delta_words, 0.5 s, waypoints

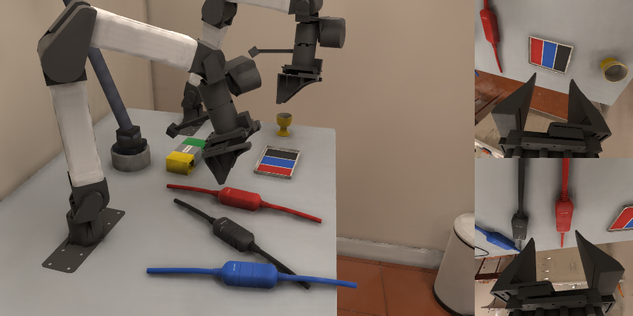R -17 463 779, 36 92 -13, 23 5 97, 75. L 127 398 1054, -8 96 -28, 30 29 91, 62. Camera 1358, 1 48 88, 100 -2 0

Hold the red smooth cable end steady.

R right 6 down 28 away 26 cw 4 tipright 8 L left 41 up 20 near 65 tipnear 11 tipleft 4
